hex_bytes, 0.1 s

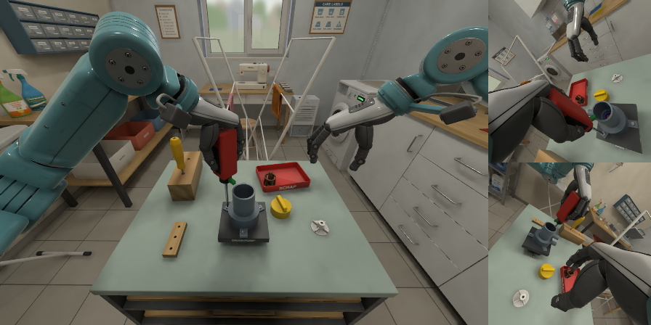R 199 218 319, 0 100 0, -91 0 42, 66, tips 15 7 125, 24 88 126, 7 87 125. L -41 204 304, 3 100 4, -71 5 -70, 36, tips 15 -19 125, 23 -71 126, 6 -71 125. Base. Head 0 35. Camera 1283, 0 57 82, 100 0 0

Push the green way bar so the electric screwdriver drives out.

80080080080080080050B8008008008008008008008008008007FF82E800800800C6B800800800800800800800800800800800800800800
